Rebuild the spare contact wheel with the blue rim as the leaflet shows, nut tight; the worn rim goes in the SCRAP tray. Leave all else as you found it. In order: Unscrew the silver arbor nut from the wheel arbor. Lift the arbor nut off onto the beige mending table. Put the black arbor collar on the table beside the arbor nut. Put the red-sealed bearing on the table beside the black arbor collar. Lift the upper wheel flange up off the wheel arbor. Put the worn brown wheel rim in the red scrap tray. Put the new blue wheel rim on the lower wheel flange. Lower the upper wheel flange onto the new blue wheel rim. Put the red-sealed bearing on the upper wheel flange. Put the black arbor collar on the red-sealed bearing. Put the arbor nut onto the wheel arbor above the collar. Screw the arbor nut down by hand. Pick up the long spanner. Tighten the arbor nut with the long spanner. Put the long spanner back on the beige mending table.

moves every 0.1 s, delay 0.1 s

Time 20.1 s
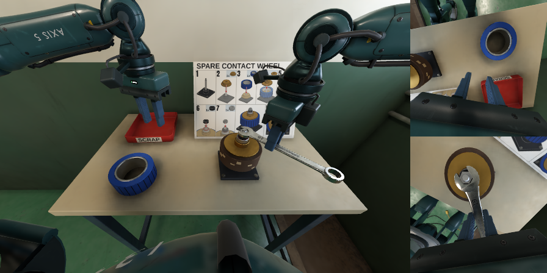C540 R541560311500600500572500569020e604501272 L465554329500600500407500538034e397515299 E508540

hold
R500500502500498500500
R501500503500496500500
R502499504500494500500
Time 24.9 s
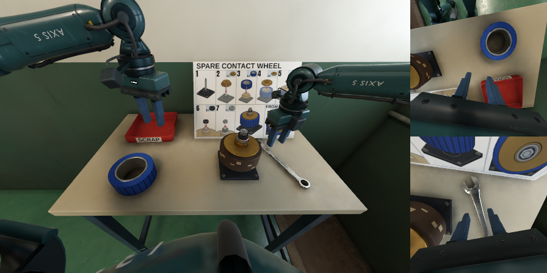C540 R561583338500600500594500535040e606515279 L465554328500600500407500538034e397515298 E508540

hold
R500500500
hold
R501502500500499500500
R502510495500498500500
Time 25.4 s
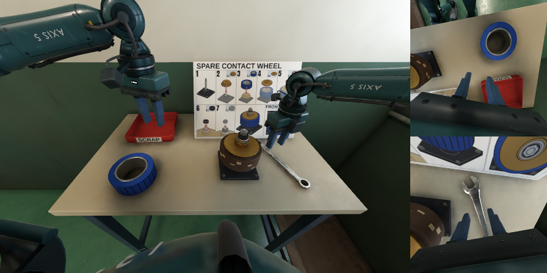C540 R561585337500600500594500535040e606516279 L465554329500600500407500538034e397515299 E508540

R503518491500497500500
R503521492500497500500e504504498
R502519496e502504500
R501514499
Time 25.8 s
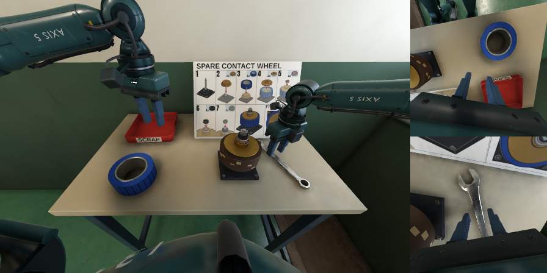C540 R562592335500600500592500538040e608518279 L465554329500600500407500538034e397515299 E508540

R500510500
R500505500
hold
hold
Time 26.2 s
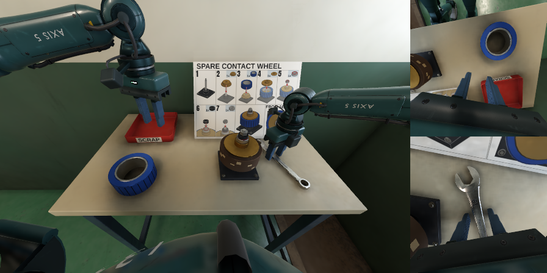C540 R563596334500600500592500538040e608520279 L465554329500600500407500538034e397515299 E508540

R500500500500500500460
hold
hold
hold
hold
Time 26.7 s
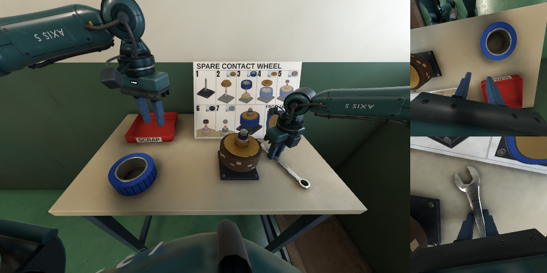C540 R563596334500600500592500538021e608520279 L465554329500600500407500538034e397515299 E508540

hold
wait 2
R500490500
R501481499500502500500
R507482495500511500500
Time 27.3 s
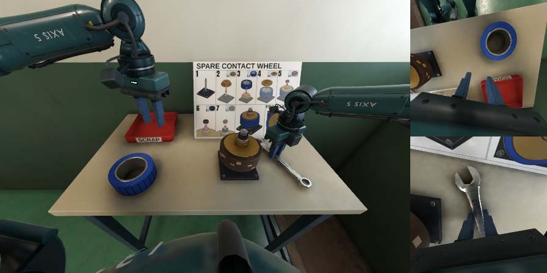C540 R563593334500600500592500538020e608519279 L465554328500600500407500538034e397515298 E508540

R513488491500519500500
R516495488500524500500
R516502488500524500500
R511510492500515500500
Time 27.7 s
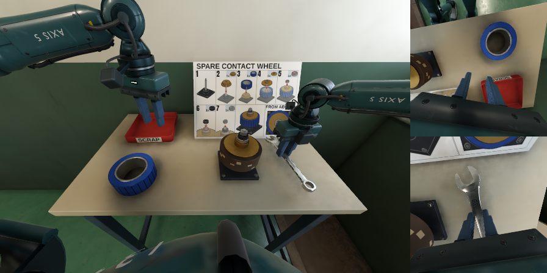C540 R568589330500600500600500509020e612517274 L465554329500600500407500538034e397515299 E508540

R504515497500506500500
R500514499
R500509500
R500505500
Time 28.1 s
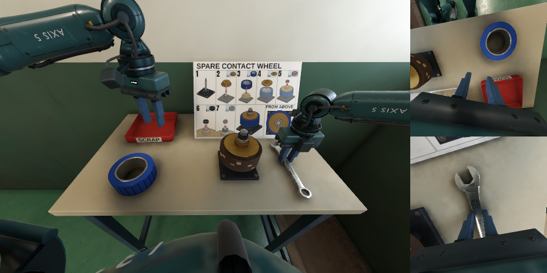C540 R570595329500600500600500499020e615519272 L465554329500600500407500538034e397515299 E508540

hold
hold
R500499500
R500500500500500500520 L502500500
L510499499
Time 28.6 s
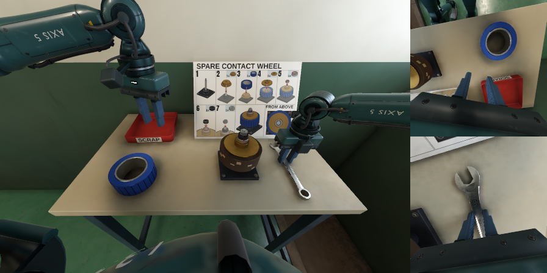C540 R570596329500600500600500499020e615520272 L465554329500600500407500538034e397515299 E508540

L521497499
L534496498
L544495497
L549494497500501500500e541486515
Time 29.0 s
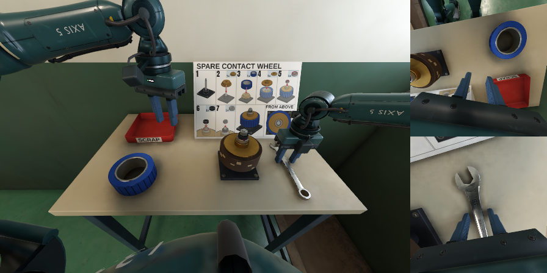C540 R570596329500600500600500499040e615520272 L476553328500600500407500538034e404513303 E508540

R500498500e498495500 L550494497e544486513
R500489500 L550494497e545489511
R500478500 L551494497e546492509
R501465499 L551493497e548493506
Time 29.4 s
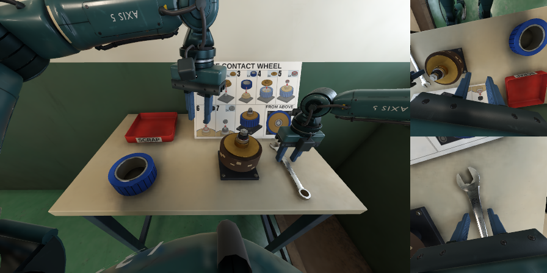C540 R570592329500600500600500499040e614518272 L499550326500600500408500538034e424507309 E508540

R504455498 L550495497e548494503
R510453491 L546502497501501500500e544498501
R516456484 L541510498e538503500
R522460478 L530512498
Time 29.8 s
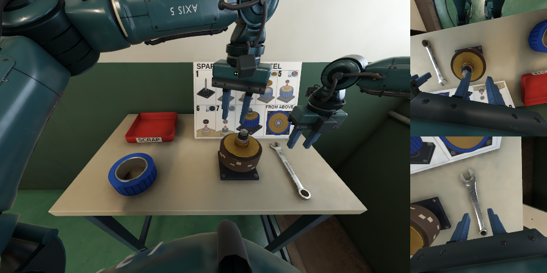C540 R573573326500600501600500499040e616512266 L520550325499600500408499539034e445505310 E508540

R525464475 L518509499500500499500
R525467475 L508505500
R523470478499500499500
R518477483 L500500500
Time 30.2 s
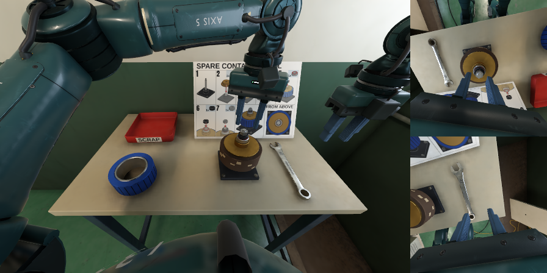C540 R584557315499600501600501500040e622510253 L527553325500600500408500539034e454507311 E508540

R512485489
R506493494
hold
hold
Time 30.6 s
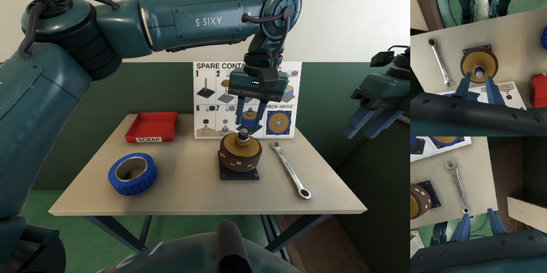C540 R588552311500600500600500500040e625511247 L527553325500600500408500539034e454507311 E508540

hold
L500506501500498500497
L499511502500497500497
L499513502500498500500
L499512501
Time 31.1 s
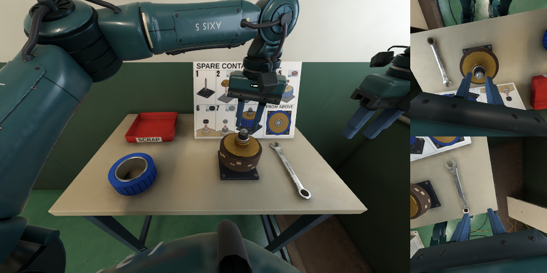C540 R588552311500600500600500500040e625511247 L527555325500600500407500537031e453508311 E508540

L500510500
L500508500
L500505500
hold
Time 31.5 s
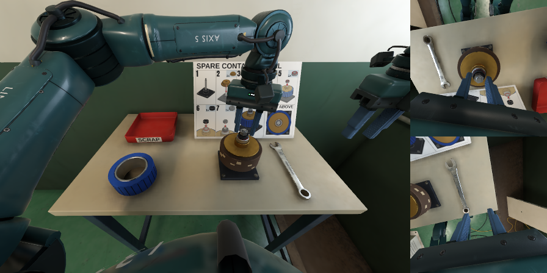C540 R588552311500600500600500500040e625511247 L527560325500600500407500536031e453510312 E508540

hold
L500500500500500500483
hold
hold
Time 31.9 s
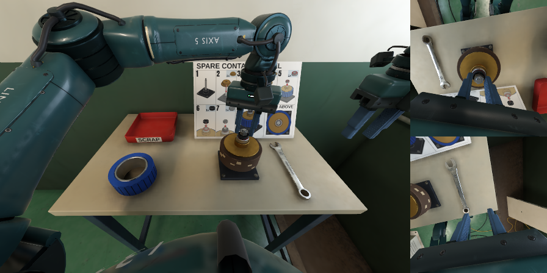C540 R588552311500600500600500500040e625511247 L527560325500600500407500536022e453510312 E508540

hold
hold
L500500500500500500493
L500500500500500500504
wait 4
L500500500500477500500
L500500500500454500500
L501500500500447500500e502487494
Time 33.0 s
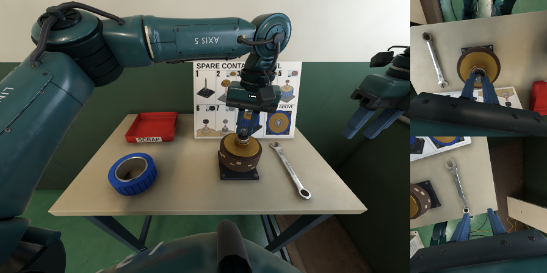C540 R588552311500600500600500500040e625511247 L527560325500600500401500512018e453509312 E508540

L501500500500447501500
L501500500500447501500
L501500500500447500500
L501500500501447500500e502486491
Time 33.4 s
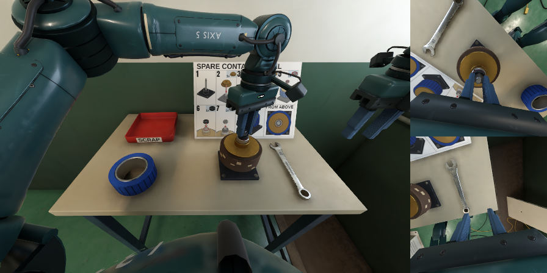C540 R588552311500600500600500500040e625511247 L527561325500600500417500445018e454505309 E508540

L501500500501447501500
L501500500501447500500
L501500501500447500500
L501500501500447500500e506487490
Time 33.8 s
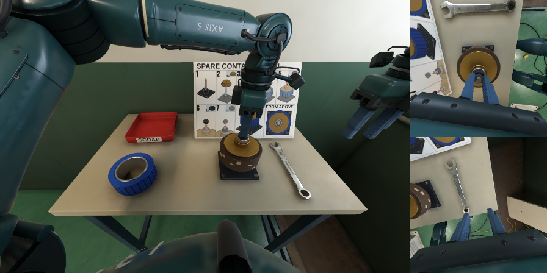C540 R588552311500600500600500500040e625511247 L527560325500600500483500401018e454499306 E508540

L501500501501447500500
L501500501501447501500
L501500501501446501500
L501500501501446500500e508486486
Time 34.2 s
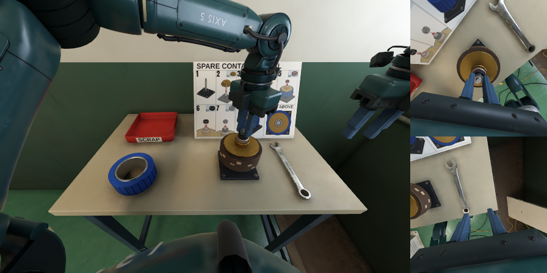C540 R588552311500600500600500500040e625511247 L527560325500600499568500427018e457492300 E508540

L501500501501447500500
L501500501501447501500
L500500501501447501500
L500500502501447501500
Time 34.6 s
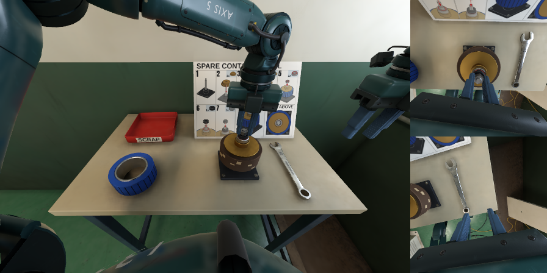C540 R588552311500600500600500500040e625511247 L527560325500600500600500500018e461487294 E508540

L500500502501447501500e505495493
L500499501501447501500e502499498
L500499501500447500500e500500500
L500499501500446501500e500500500
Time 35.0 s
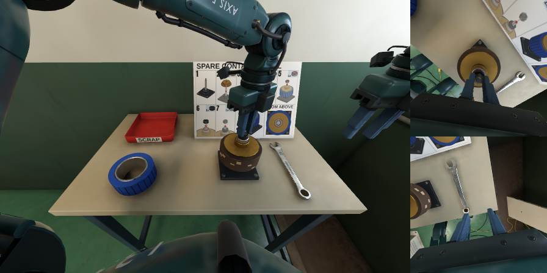C540 R588552311500600500600500500040e625511247 L527560325500600500576500565018e462486292 E508540

L500499501500450501500e502499498
L500499501500470500500
L500500501500490500500
hold
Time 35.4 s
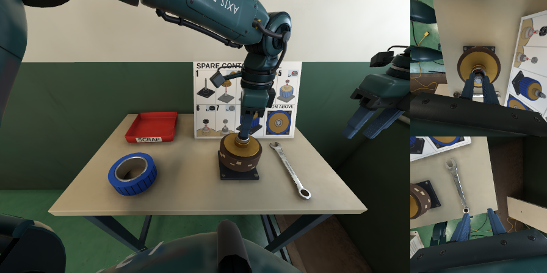C540 R588552311500600500600500500040e625511247 L527560325500600500518500598018e463485292 E508540

hold
L500500501500500500510
L500500501500500500509
hold
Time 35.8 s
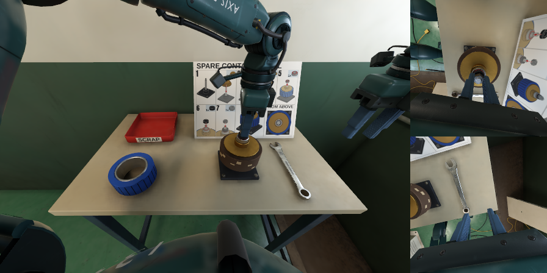C540 R588552311500600500600500500040e625511247 L527560325500600500517500599023e463485292 E508540

hold
L500500500500513500500
L500500500500534500500
L500500500500548500500
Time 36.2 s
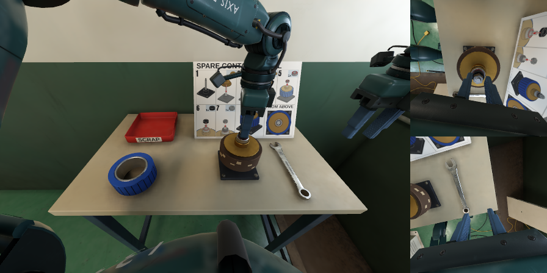C540 R588552311500600500600500500040e625511247 L527560325500600500532500595027e461487294 E508540

L500500500500552500500
L500500500500552500500
L500500500500552500500
L500500499499552500500
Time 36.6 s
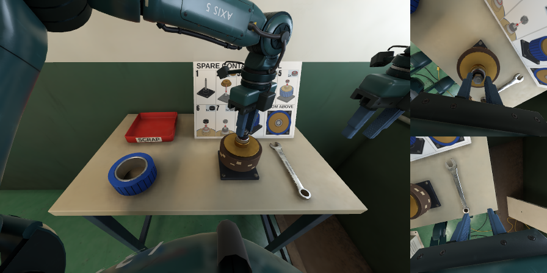C540 R588552311500600500600500500040e625511247 L527560325500600500585500553027e459491298 E508540

L500500499499552499500
L500500500500552499500e494510510
L500501500500553500500
L500500500500553500500
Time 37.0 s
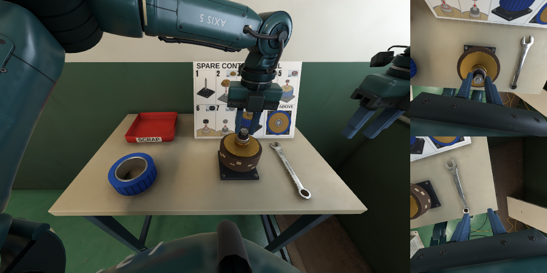C540 R588552311500600500600500500040e625511247 L527560325500600500594500466027e455498305 E508540

L500500500500552499500
L500500500500552499500
L500500500500552500500e499510506
L500500500500552500500
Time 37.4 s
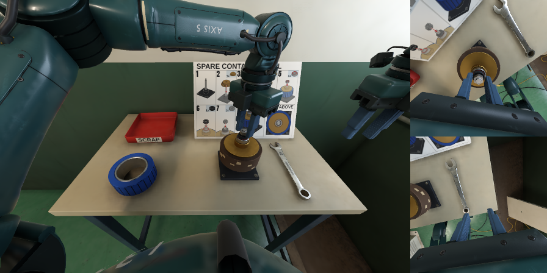C540 R588552311500600500600500500040e625511247 L527560325500600500541500409027e454503308 E508540

L500501500499553500500
L500501500499553500500
L500500500500552500500e498508504
L500500500500552500500
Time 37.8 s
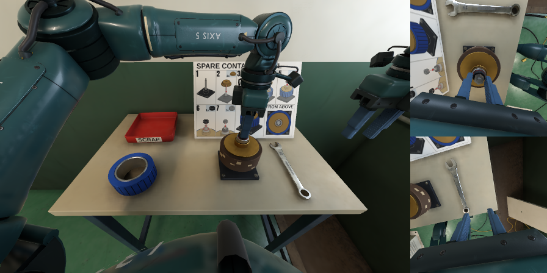C540 R588552311500600500600500500040e625511247 L527560325500600500471500404027e453507311 E508540

L500500500500552500500
L501500500500553499500
L500500500499553500500
L500500500499552500500
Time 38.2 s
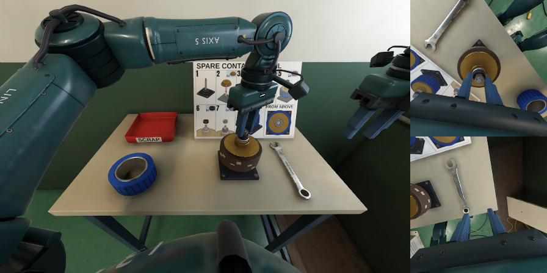C540 R588552311500600500600500500040e625511247 L527560325500600500407500463027e453513313 E508540

L500500500500552500500e500506502
L500500500500552500500
L500500500500553500500
L500501500500541499500
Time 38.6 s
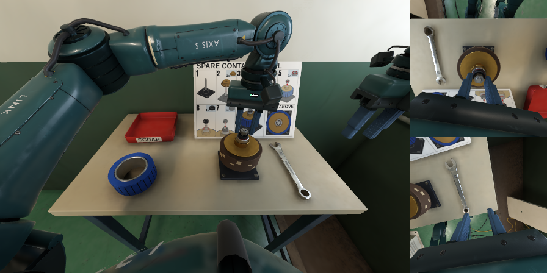C540 R588552311500600500600500500040e625511247 L527560325500600500409500541027e453516315 E508540

L500500500500519500500
hold
hold
L500501500500499500486
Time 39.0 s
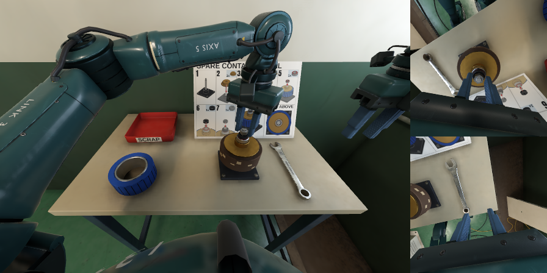C540 R588552311500600500600500500040e625511247 L527560325500600500424500564027e453517315 E508540

hold
L500500500500500500500
hold
hold
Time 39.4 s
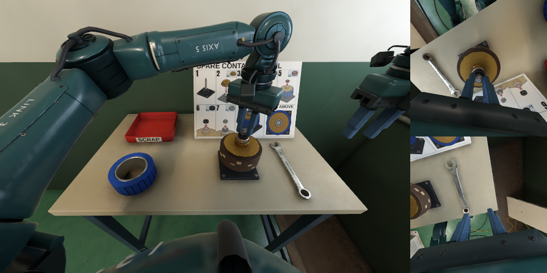C540 R588552311500600500600500500040e625511247 L527560325500600500423500564018e453517315 E508540

L500500500500500500493
L500500500500488500504
L500500500500467500500
L500500500500452500500e499490497
L500500499500448500500
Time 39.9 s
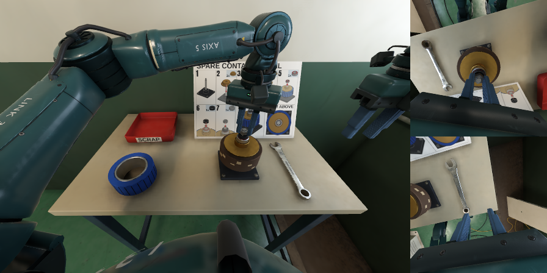C540 R588552311500600500600500500040e625511247 L527560326500600500406500535018e453516315 E508540

L500500499500448500500
L501500499500448501500
L501500499500448501500
L501500500500448500500e501488495
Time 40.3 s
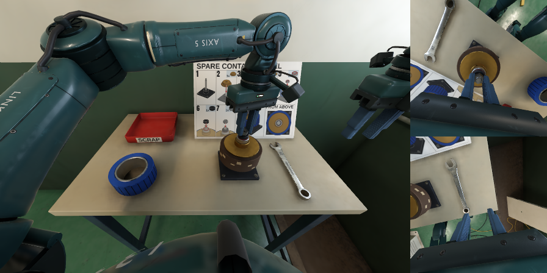C540 R588552311500600500600500500040e625511247 L527560325500600500410500457018e453512313 E508540

L501500500501447500500
L501500500501447500500
L502500500500448500500
L502500500500448500500
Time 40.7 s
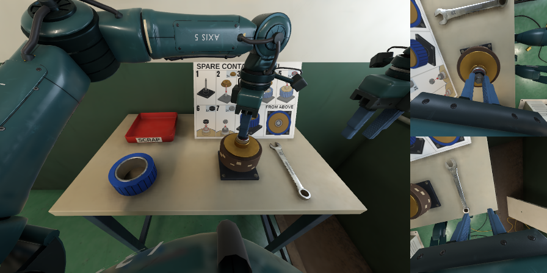C540 R588552311500600500600500500040e625511247 L526560325500600500468500405018e453507311 E508540

L502500500501447500500
L502500501501447501500e504486491
L502500501500448500500
L502500501501448500500
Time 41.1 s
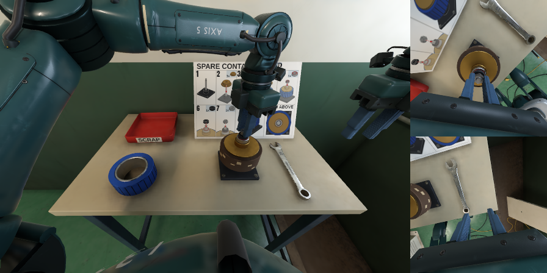C540 R588552311500600500600500500040e625511247 L527560325499600500547500412018e454503308 E508540

L501500501501447500500
L501500502501447500500
L501500502501448501500e506486489
L501500502501448501500
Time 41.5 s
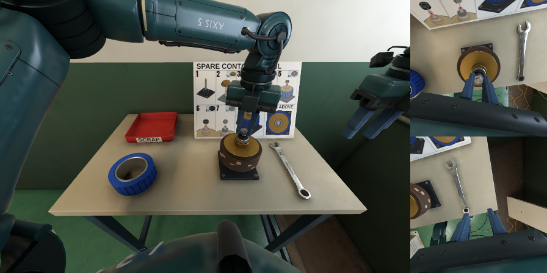C540 R588552311500600500600500500040e625511247 L527560325500600499598500482018e456496304 E508540

L501500502501447501500
L500499502501447501500
L500499502501448501500
L500499502501448501500e509487485
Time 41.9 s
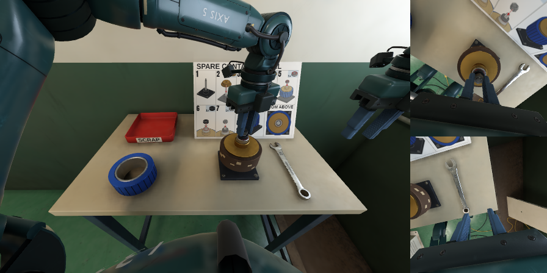C540 R588552311500600500600500500040e625511247 L527560325500600499587500550018e457492300 E508540

L500499502501447501500
L500499502501447501500
L499499502501459501500
L499499501500481500500
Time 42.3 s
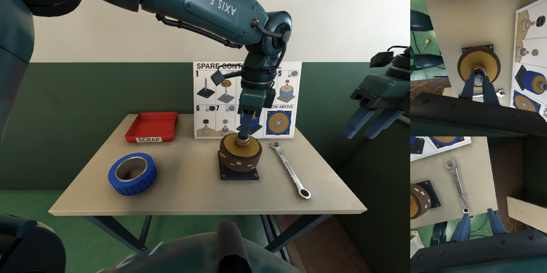C540 R588552311500600500600500500040e625511247 L527560325500600500526500596018e461487294 E508540

hold
hold
L499499501501500501500
hold
hold
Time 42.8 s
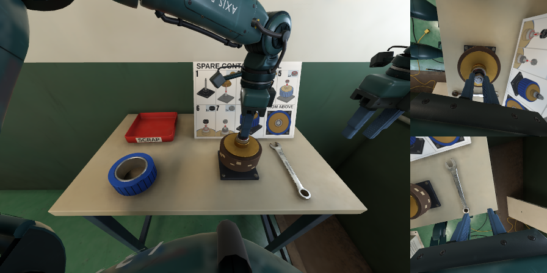C540 R588552311500600500600500500040e625511247 L527560325500600500517500599018e462486293 E508540

L499499501500500500510
L499499501500500500509
hold
hold
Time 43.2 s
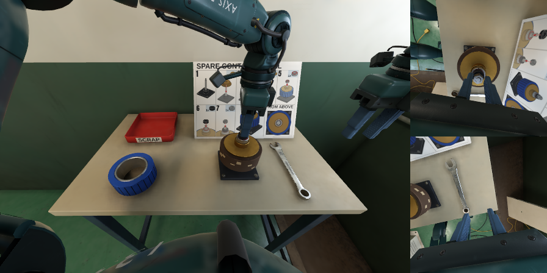C540 R588552311500600500600500500040e625511247 L527560325501600500517500599027e462486293 E508540

L500501500500513500500
L500501500500534500500
L500500500500548500500
L500500500500552500500
